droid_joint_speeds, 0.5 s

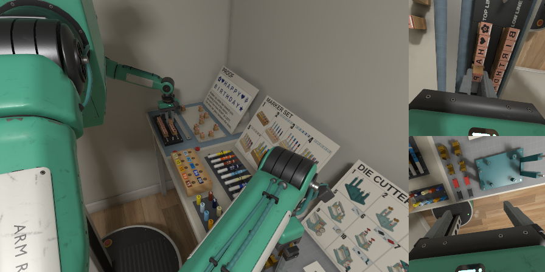R joints -3 60 -6 122 60 -98 31, 404 -424 267, 0 0 -100, 0 -100 0, 110. L joints -9 52 -18 97 47 -73 -70, 384 467 48, -1 -1 -100, -100 -4 1, 19. Torso joints 880. Base. Camera 187 -626 740, 28 76 -59, 94 -34 1

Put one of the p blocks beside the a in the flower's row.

[0.00, 0.00, 0.00, 0.00, 0.00, 0.00, 0.00, 0.00, 0.02, -0.06, -0.02, -0.07, -0.04, 0.03, -0.03, 1.00, 0.000, 0.000, 0.000, 0.000]
